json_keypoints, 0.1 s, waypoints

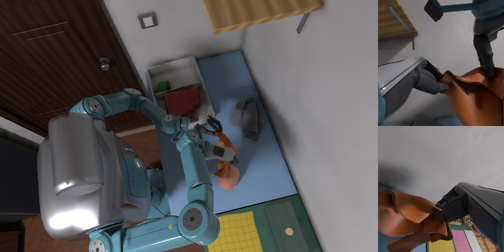R 520 -82 1126, 25 -16 -95, 80 -52 30, 1, tips 14 35 125, 22 49 125, 4 53 126. L 524 48 1107, 65 -60 -47, -69 -20 -70, 0, tips 16 -36 126, 22 -50 126, 6 -51 126. Base. Camera 358 -256 2044, 5 37 -93, 95 -32 -7
{"right": {"points": [489.3, -62.8, 1240.9, 511.3, -76.3, 1123.3, 527.8, -87.2, 1129.4], "thumb": [14.4, 35.2, 124.5], "index": [22.0, 48.8, 125.2], "middle": [4.5, 53.1, 125.6]}, "left": {"points": [446.9, 120.1, 1162.4, 517.6, 45.7, 1099.6, 531.3, 49.6, 1113.6], "thumb": [16.1, -36.3, 125.6], "index": [22.2, -50.0, 125.6], "middle": [6.0, -50.7, 126.1]}, "base": [0.0, 0.0, 0.000]}

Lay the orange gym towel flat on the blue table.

{"right": {"points": [488.7, -67.7, 1238.1, 511.9, -81.0, 1120.7, 528.2, -90.9, 1126.7], "thumb": [17.8, 63.0, 112.9], "index": [18.4, 30.9, 116.5], "middle": [4.6, 44.0, 120.3]}, "left": {"points": [447.4, 121.7, 1169.7, 516.1, 47.5, 1104.3, 530.0, 50.6, 1118.4], "thumb": [18.0, -67.2, 111.9], "index": [18.6, -30.1, 115.5], "middle": [5.1, -40.1, 120.4]}, "base": [0.1, 0.6, 0.000]}
